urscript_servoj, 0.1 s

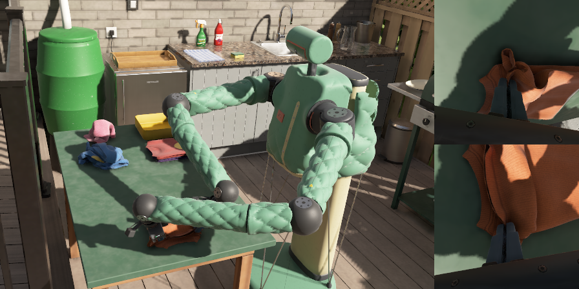R joints 90 -6 -106 91 -108 96 95, 669 266 835, 34 -32 -88, 0 -94 34, 2. L joints 76 46 -85 84 -72 89 -147, 818 267 835, -34 -32 -89, 0 -94 34, 3. Torso joints 624. Base. Camera 1232 1521 1856, -40 -81 -44, -91 41 7
servoj([1.5722, -0.1006, -1.8494, 1.5837, -1.8912, 1.6707, 1.6593]) # right
rq_move(249) # right
servoj([1.3346, 0.8009, -1.4769, 1.4640, -1.2594, 1.5506, -2.5662]) # left
rq_move(249) # left
set_torso([0.624])
set_base([0.000, 0.000, 0.0000])

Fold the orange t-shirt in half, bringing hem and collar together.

servoj([1.5744, -0.1031, -1.8442, 1.5819, -1.8874, 1.6720, 1.6585]) # right
rq_move(255) # right
servoj([1.3386, 0.8025, -1.4765, 1.4642, -1.2582, 1.5570, -2.5649]) # left
rq_move(252) # left
